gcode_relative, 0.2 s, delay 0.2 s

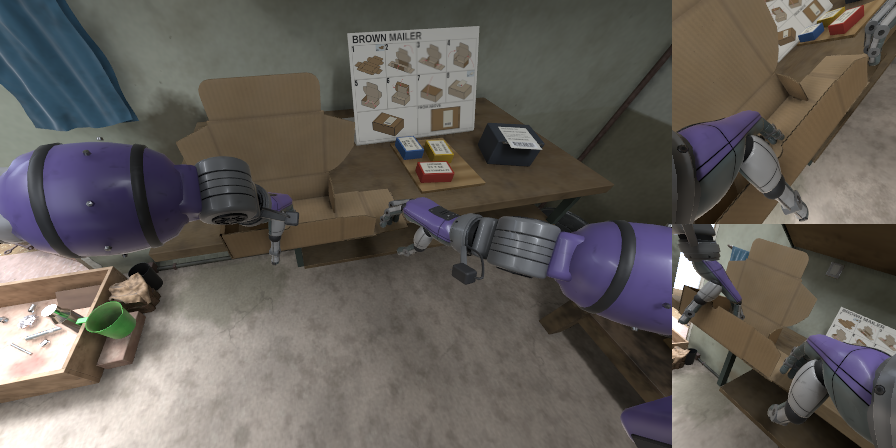R 481 -197 848, 32 30 -90, 88 26 40, 49, tips 15 15 124, 21 79 125, 4 79 125, -12 79 121. L 528 27 840, -5 2 -100, -94 34 5, 96, tips 15 9 124, 21 -102 126, 4 -104 125, -12 -103 122. Base. Camera 181 -16 1246, 66 -13 -74, -19 -98 0

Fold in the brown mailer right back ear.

T1 G91 G1 X-4.4 Y17.2 Z-4.9 A-2.3 B-0.3 C0.9 S49.1
T2 G91 G1 X0.0 Y0.0 Z0.0 A0.0 B0.0 C0.0 S79.5
